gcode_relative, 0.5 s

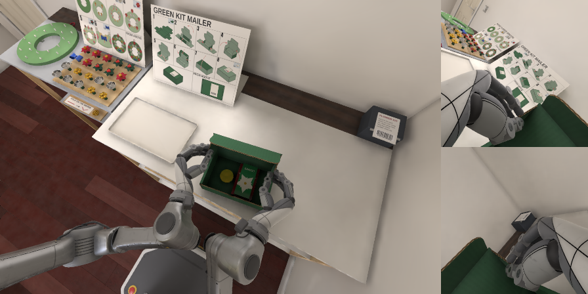R 617 -207 178, 83 47 -29, 49 -87 0, 1, tips 18 47 132, 23 63 135, 7 64 135, -12 63 129. L 601 -10 179, 90 -33 -29, -34 -94 0, 0, tips 18 -46 132, 25 -62 134, 6 -62 135, -11 -62 129. Base. Camera 423 -171 728, 35 23 -91, 46 -89 -4

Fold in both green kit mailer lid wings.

T1 G91 G1 X-34.4 Y-5.2 Z-27.9 A-2.7 B-3.4 C2.5 S0.0
T2 G91 G1 X-33.5 Y-1.9 Z-28.2 A3.0 B-2.5 C-2.6 S0.0
T2 M100 (thumb) 0.0 -1.0 0.0
